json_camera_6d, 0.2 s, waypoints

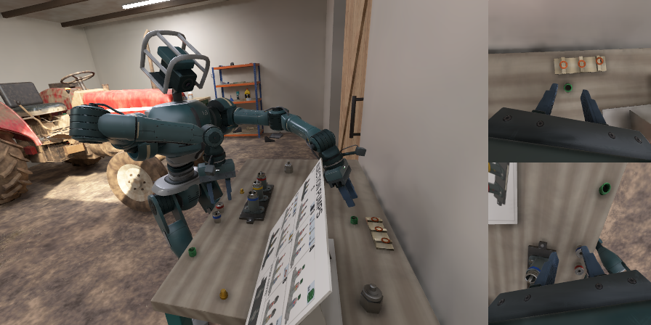R -76 114 772, 10 93 36, -98 16 -14, 45. L 344 116 755, 47 88 8, -52 35 -78, 45. Base. Camera 495, -9 -93 -35
{"right": {"position": [-0.076, 0.114, 0.772], "rotation": [0.186, 0.334, -0.924, -0.977, 0.159, -0.140], "gripper": 0.045}, "left": {"position": [0.344, 0.116, 0.755], "rotation": [0.713, -0.329, -0.619, -0.518, 0.347, -0.782], "gripper": 0.045}, "base": [0.000, 0.000, 0.000]}

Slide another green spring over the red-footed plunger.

{"right": {"position": [-0.105, 0.140, 0.739], "rotation": [0.185, 0.330, -0.926, -0.977, 0.163, -0.137], "gripper": 0.045}, "left": {"position": [0.352, 0.145, 0.756], "rotation": [0.696, -0.367, -0.617, -0.515, 0.344, -0.785], "gripper": 0.045}, "base": [0.000, 0.000, 0.000]}
